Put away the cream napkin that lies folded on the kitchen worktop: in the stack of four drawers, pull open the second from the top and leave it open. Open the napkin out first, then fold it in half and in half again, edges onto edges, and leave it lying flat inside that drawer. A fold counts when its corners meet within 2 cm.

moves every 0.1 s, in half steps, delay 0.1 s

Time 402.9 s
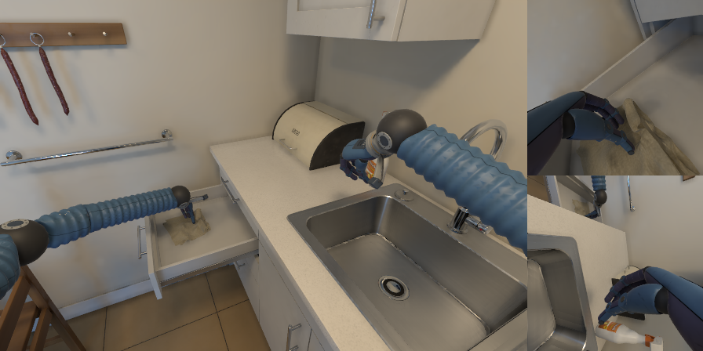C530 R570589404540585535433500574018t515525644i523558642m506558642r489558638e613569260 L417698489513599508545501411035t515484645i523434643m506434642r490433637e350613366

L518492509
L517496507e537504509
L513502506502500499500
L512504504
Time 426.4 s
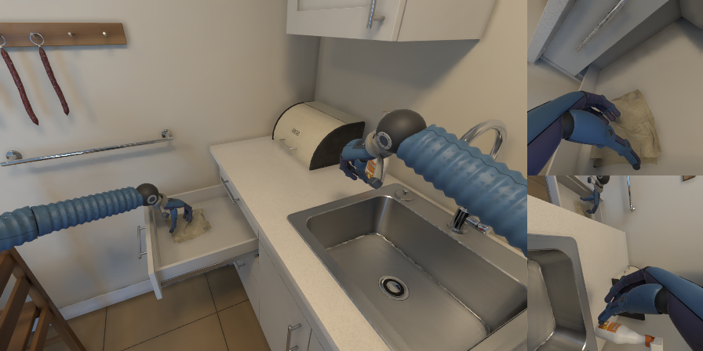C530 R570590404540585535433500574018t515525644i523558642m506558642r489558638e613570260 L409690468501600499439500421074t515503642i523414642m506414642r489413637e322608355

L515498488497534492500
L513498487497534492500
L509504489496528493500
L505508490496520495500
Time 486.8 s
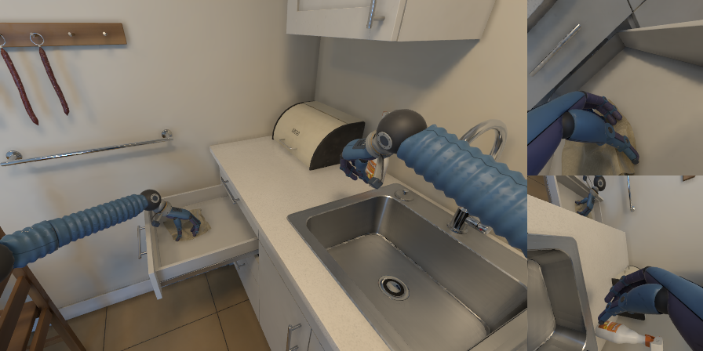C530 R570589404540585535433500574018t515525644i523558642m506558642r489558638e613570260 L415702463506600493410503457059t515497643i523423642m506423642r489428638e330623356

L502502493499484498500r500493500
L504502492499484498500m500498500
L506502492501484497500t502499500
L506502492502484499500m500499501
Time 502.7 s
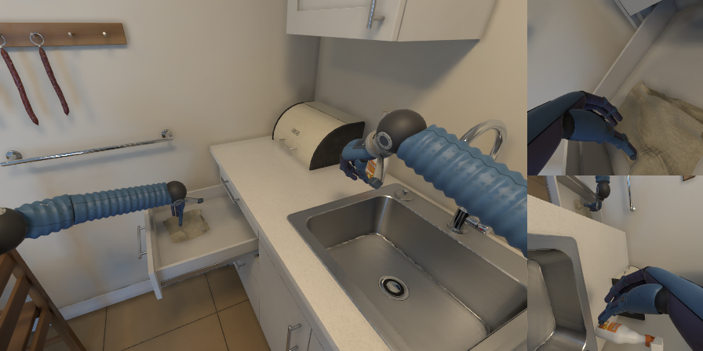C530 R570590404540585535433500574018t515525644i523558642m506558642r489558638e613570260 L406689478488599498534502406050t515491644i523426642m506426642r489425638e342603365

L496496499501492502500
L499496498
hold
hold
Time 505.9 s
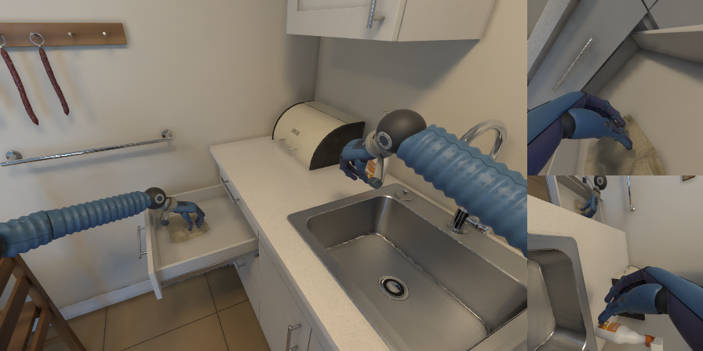C530 R570589404540585535433500574018t515525644i523558642m506558642r489558638e613570260 L424694468509599511413513453021t515476645i523440642m506441642r489439638e328613357

L503518497500502500500
L501516497
L501506497
hold
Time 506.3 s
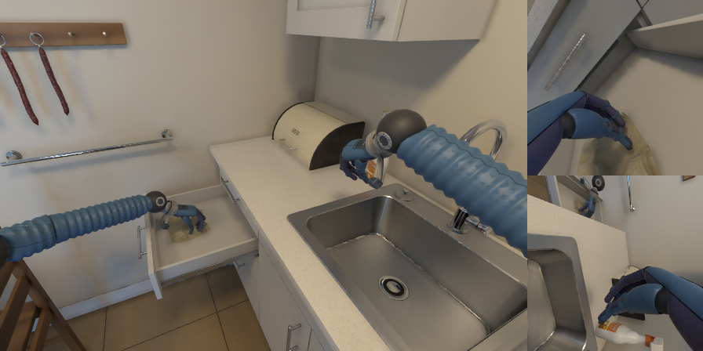C530 R570590404540585535433500574018t515525644i523558642m506558642r489558638e613570260 L424698468509599511412513454021t515476644i523440642m506441642r489439638e329617357

L501496497
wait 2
L502502499
L504508499
L504510499
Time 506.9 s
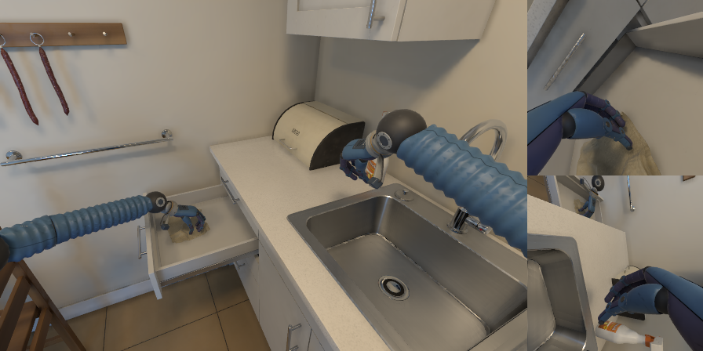C530 R570589404540585535433500574018t515525644i523558642m506558642r489558638e613570260 L424699468509599511412513454021t515476645i523440642m506441642r489439638e329617357

L504506499
L502502499
hold
hold
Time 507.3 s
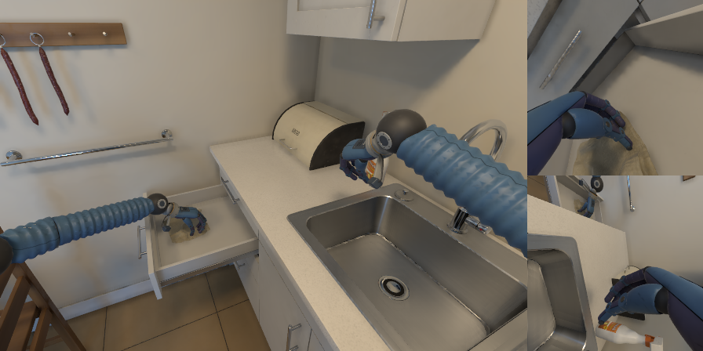C530 R570589404540585535433500574018t515525644i523558642m506558642r489558638e613570260 L424701469509599511412513454021t515477644i523440642m506441642r489439638e330619358

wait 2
L502498499499500503500t500502500i500498500m500498500r500498500
L504498501499500504500
L507498502499500504500t500505500i500496500m500496500r500496500
L506498500499500503500t500503500i500499500m500498500r500499500
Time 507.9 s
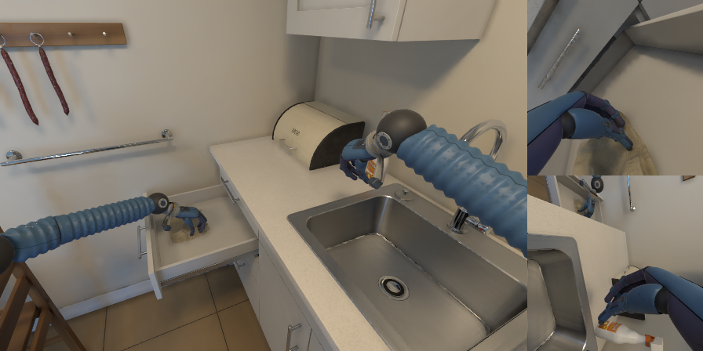C530 R570590404540585535433500574018t515525644i523558642m506558642r489558638e613570260 L425701469507599510412511454024t515478644i523439642m506439642r489438638e332618358

L506498500499500503500t500507500i500496500m500496500r500496500
L506498500499500503500t500505500i500498500m500498500r500499500
L506498500499500503500t500508499i500495500m500495500r500495500
L506498500499500503500t500505499i500498500m500498500r500498500
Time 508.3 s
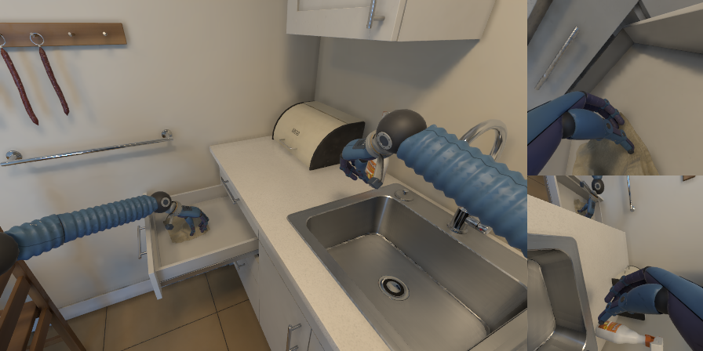C530 R570590404540585535433500574018t515525644i523558642m506558642r489558638e613570260 L426701469505599509412509454033t515483644i523435642m506435642r489434638e334617359

L504498501t500508499i500495500m500495500r500495500
L504498501t500506499i500498500m500498500r500498500
L504498501501500502500t500509499i500495500m500495500r500495500
L506498500t500506499i500498500m500498500r500498500
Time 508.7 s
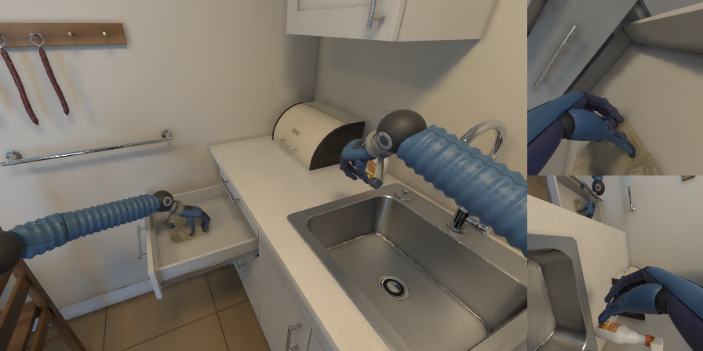C530 R570590404540585535433500574018t515525644i523558642m506558642r489558638e613570260 L427701470504600508412507454043t514488644i523430642m506430642r489430638e335617360

L507498502t501509499i500495500m500495500r500495500
L506498500500500500500i500497500m500497500r500497500
L504498501t501508499i500495500m500495500r500495500
L504498501
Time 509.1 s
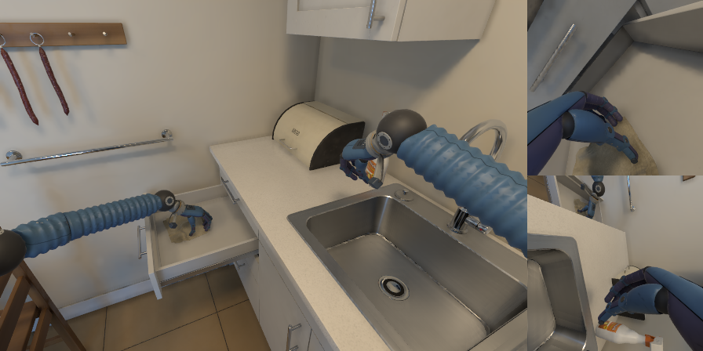C530 R570590404540585535433500574018t515525644i523558642m506558642r489558638e613570260 L428701470503600508411506454056t515497643i523426642m506426642r489425638e337617361

L504498499500500500500t500502500
Lt500497501i500503500m500501500r500502500
Lt500491502i500506499m500503500r500506500
Lt501487503i500507499m500504500r500507500
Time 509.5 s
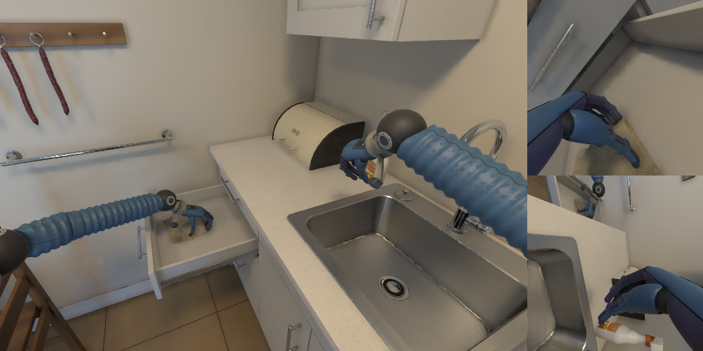C530 R570590404540585535433500574018t515525644i523558642m506558642r489558638e613570260 L429701471503600508411506454062t515501643i523423642m506423642r489423638e338617361

L499498498t501488502
Li500503500m500503500r500503500
Lt500495500r500503500
Lt500498500i500502500m500503500r500504500
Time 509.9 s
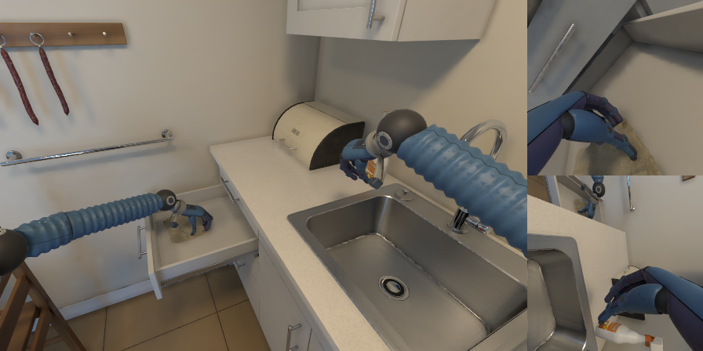C530 R570589404540585535433500574018t515525644i523558642m506558642r489558638e613570260 L429701471502600508411506454047t515491644i523430641m506427642r489430638e338617361

Lt500498500m500503500r500504500
Lr500504500
L499496498m500501500r500502500
L501486497t500501500i500496501m500496500r500495500
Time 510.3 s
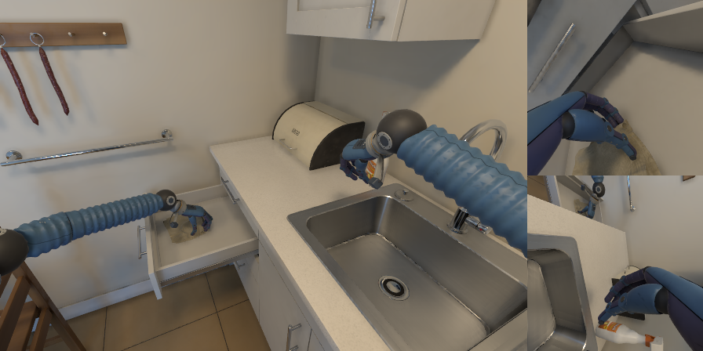C530 R570590404540585535433500574018t515525644i523558642m506558642r489558638e613570260 L429701471502600508411506454044t515491644i523432641m506431642r489434638e338617361

L502474499t500506499i500490501m500490500r500487500
L502466499t500509499i500487501m500488501r500487500
L501460497m500492500r500488500
L501452497500498500500e504478505
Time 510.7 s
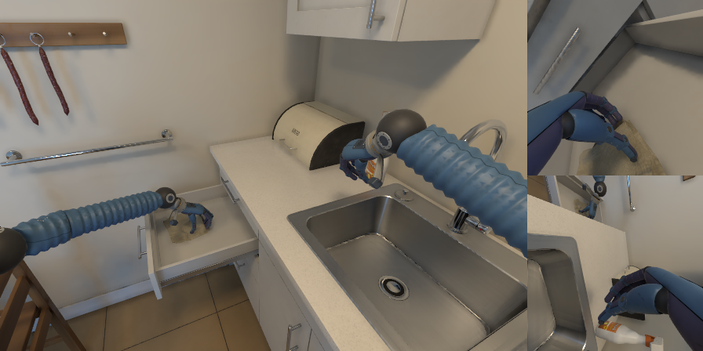C530 R570590404540585535433500574018t515525644i523558642m506558642r489558638e613570260 L429698471503600508411506454058t515495643i523423642m506422642r489424638e337616361

L498448501500492500500
L491458503501480502500
L486476503501470502500
L482488504501466502500
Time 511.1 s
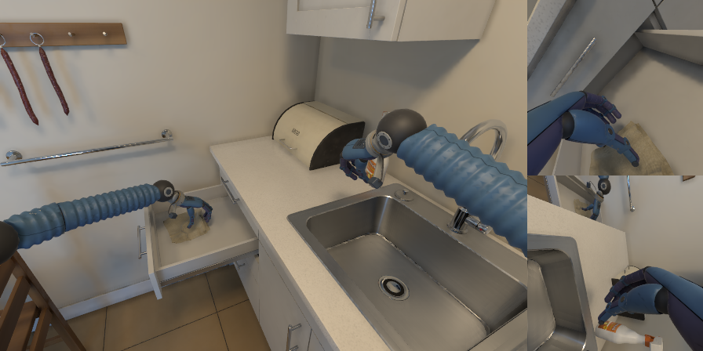C530 R570589404540585535433500574018t515525644i523558642m506558642r489558638e613570260 L428689471502600508415506448066t514499643i523418643m506419642r489417638e335609361

L480494505501464502500
L480496505499464503500e506474506
L482496504499464503500
L482496504499464504500
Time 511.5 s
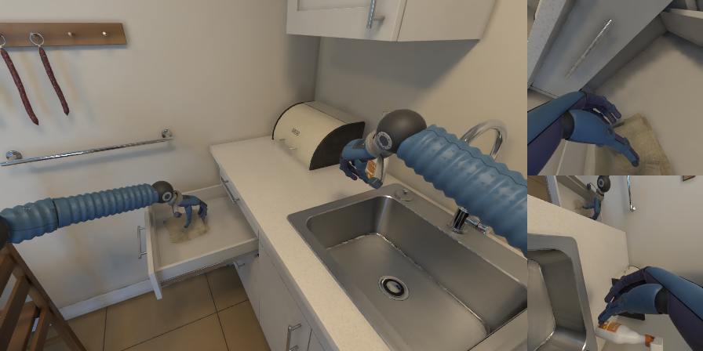C530 R570589404540585535433500574018t515525644i523558642m506558642r489558638e613570260 L424688473498600507431504428066t514499643i523418643m506419642r489417638e333603361

L482496504501464504500
L482496504501462502500
L482498504501462502500
L482496504501464502500e520496510
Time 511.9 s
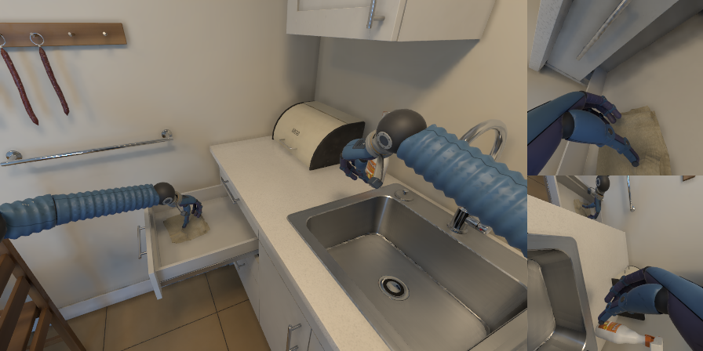C530 R570589404540585535433500574018t515525644i523558642m506558642r489558638e613570260 L419689474495600506453503412066t514499643i523418643m506419642r489417638e333600361

L483496506501464504500
L481494506501464504500
L480500505499464504500
L480498505499464503500
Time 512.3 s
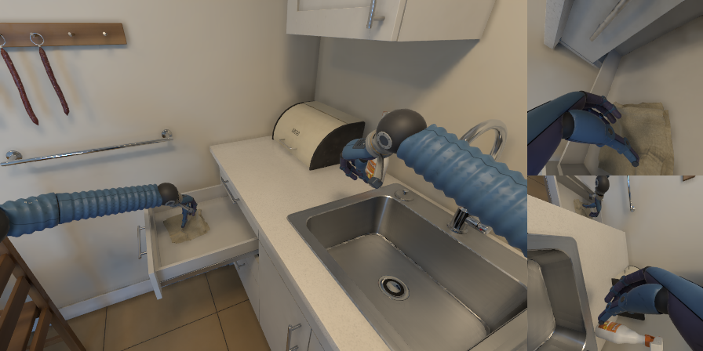C530 R570589404540585535433500574018t515525644i523558642m506558642r489558638e613570260 L415689476491600505478503403066t514499643i523418643m506419642r489417638e335598362

L482498504501464502500
L480496505501464504500e532502512
L480496505501464504500e537498515
L481494506501464504500e536504513
